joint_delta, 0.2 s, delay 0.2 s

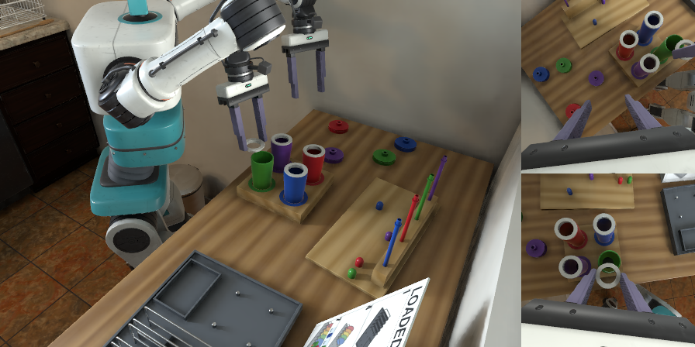R joints 128 21 -114 130 -72 77 156, 316 -123 1006, 14 -22 -97, -85 -53 0, 56. L joints 107 28 -98 89 -72 76 -12, 508 54 1049, 8 -25 -97, -95 -31 0, 80. Torso joints 384. Base. Camera 194 -978 1578, 13 77 -62, 99 -16 1

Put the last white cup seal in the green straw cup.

R494545471503470502463490 B500500500
